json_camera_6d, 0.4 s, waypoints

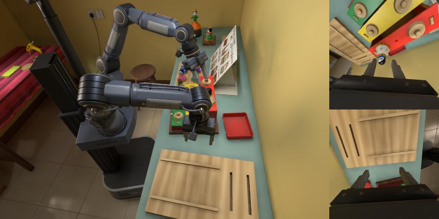R 135 121 761, 12 67 73, -96 -11 26, 86. L 179 -143 898, 42 83 37, 74 -55 39, 42. Base. Camera 1670, -12 -68 -72
{"right": {"position": [0.135, 0.121, 0.761], "rotation": [-0.251, 0.730, -0.635, -0.960, -0.107, 0.257], "gripper": 0.086}, "left": {"position": [0.179, -0.143, 0.898], "rotation": [-0.530, -0.109, 0.841, 0.738, -0.548, 0.394], "gripper": 0.042}, "base": [0.000, 0.000, 0.000]}

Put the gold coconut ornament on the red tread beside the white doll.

{"right": {"position": [0.135, 0.121, 0.761], "rotation": [-0.251, 0.730, -0.636, -0.960, -0.106, 0.258], "gripper": 0.086}, "left": {"position": [0.138, -0.192, 1.025], "rotation": [-0.456, -0.224, 0.861, 0.823, -0.476, 0.312], "gripper": 0.042}, "base": [0.000, 0.000, 0.000]}
